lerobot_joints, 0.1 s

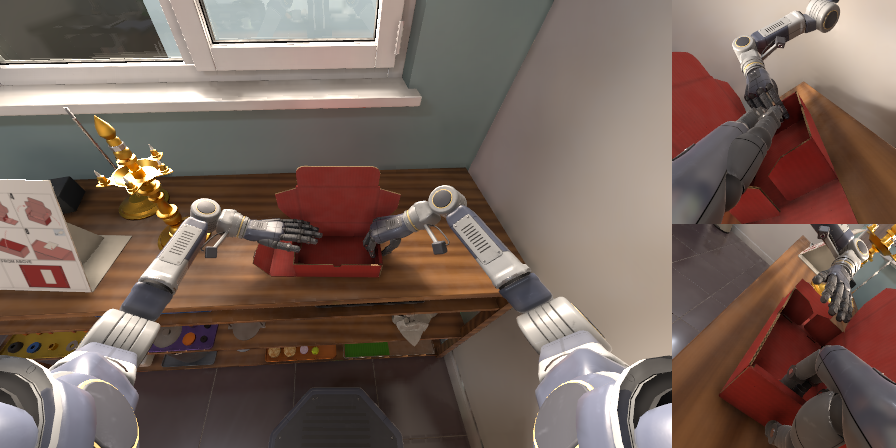R joints 42 50 -69 72 87 -77 -74, 500 -117 39, 4 13 -99, 0 99 13, 13, tips 15 28 124, 24 56 125, 6 56 126, -10 40 60, -22 39 60. L joints 43 46 -62 58 105 -85 -86, 491 130 42, -9 -46 -88, -6 89 -46, 29, tips 51 -104 76, 27 -143 97, 4 -154 102, -18 -145 97, -40 -123 85. Torso joints 595. Base. Head 0 50. Camera 106 0 632, 64 0 -77, 0 -100 0
{"right_j1.pos": 42.0, "right_j2.pos": 50.1, "right_j3.pos": -69.0, "right_j4.pos": 72.0, "right_j5.pos": 87.1, "right_j6.pos": -76.9, "right_j7.pos": -73.7, "right_grip.pos": 14, "right_thumb_x.pos": 15.0, "right_thumb_y.pos": 27.7, "right_thumb_z.pos": 124.2, "right_index_x.pos": 23.8, "right_index_y.pos": 56.1, "right_index_z.pos": 125.4, "right_middle_x.pos": 5.9, "right_middle_y.pos": 55.9, "right_middle_z.pos": 125.6, "right_ring_x.pos": -9.6, "right_ring_y.pos": 40.2, "right_ring_z.pos": 60.3, "right_little_x.pos": -21.8, "right_little_y.pos": 38.6, "right_little_z.pos": 59.6, "left_j1.pos": 43.3, "left_j2.pos": 46.4, "left_j3.pos": -62.3, "left_j4.pos": 57.7, "left_j5.pos": 104.8, "left_j6.pos": -85.4, "left_j7.pos": -86.2, "left_grip.pos": 30, "left_thumb_x.pos": 50.9, "left_thumb_y.pos": -104.4, "left_thumb_z.pos": 76.1, "left_index_x.pos": 26.6, "left_index_y.pos": -143.3, "left_index_z.pos": 96.9, "left_middle_x.pos": 4.3, "left_middle_y.pos": -153.7, "left_middle_z.pos": 102.2, "left_ring_x.pos": -17.6, "left_ring_y.pos": -144.7, "left_ring_z.pos": 97.4, "left_little_x.pos": -39.8, "left_little_y.pos": -122.5, "left_little_z.pos": 85.3, "t1.pos": 594.9, "forward.pos": 0.0, "left.pos": 0.0, "turn_left.pos": 0.0, "pan.pos": 0.0, "tilt.pos": 50.0}

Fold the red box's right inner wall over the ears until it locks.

{"right_j1.pos": 38.6, "right_j2.pos": 52.9, "right_j3.pos": -71.5, "right_j4.pos": 71.7, "right_j5.pos": 82.8, "right_j6.pos": -77.4, "right_j7.pos": -67.3, "right_grip.pos": 9, "right_thumb_x.pos": 14.8, "right_thumb_y.pos": 29.7, "right_thumb_z.pos": 124.2, "right_index_x.pos": 23.4, "right_index_y.pos": 53.2, "right_index_z.pos": 125.5, "right_middle_x.pos": 6.5, "right_middle_y.pos": 52.2, "right_middle_z.pos": 125.3, "right_ring_x.pos": -9.7, "right_ring_y.pos": 39.9, "right_ring_z.pos": 66.3, "right_little_x.pos": -21.4, "right_little_y.pos": 38.7, "right_little_z.pos": 60.0, "left_j1.pos": 51.3, "left_j2.pos": 47.1, "left_j3.pos": -63.0, "left_j4.pos": 66.6, "left_j5.pos": 101.3, "left_j6.pos": -84.7, "left_j7.pos": -80.1, "left_grip.pos": 30, "left_thumb_x.pos": 54.5, "left_thumb_y.pos": -104.1, "left_thumb_z.pos": 74.6, "left_index_x.pos": 26.7, "left_index_y.pos": -143.4, "left_index_z.pos": 96.7, "left_middle_x.pos": 4.1, "left_middle_y.pos": -152.9, "left_middle_z.pos": 101.9, "left_ring_x.pos": -17.2, "left_ring_y.pos": -144.1, "left_ring_z.pos": 97.9, "left_little_x.pos": -39.7, "left_little_y.pos": -122.5, "left_little_z.pos": 85.1, "t1.pos": 594.4, "forward.pos": 0.0, "left.pos": 0.0, "turn_left.pos": 0.0, "pan.pos": 0.0, "tilt.pos": 50.0}
